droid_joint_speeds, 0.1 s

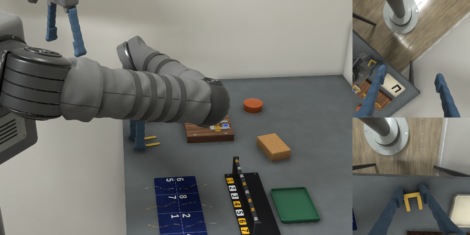R joints 67 29 -84 100 -144 106 -106, 491 -92 816, -1 0 -100, 62 79 0, 40. L joints 95 37 -83 110 139 -121 102, 474 130 1047, 0 0 -100, 22 98 0, 124. Camera -567 -944 1672, 71 49 -50, 57 -82 1

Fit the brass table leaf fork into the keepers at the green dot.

[0.00, 0.01, -0.03, 0.07, -0.08, -0.01, 0.07, 0.76, 0.00, 0.00, 0.00, 0.00, 0.00, 0.00, 0.00, 0.00]
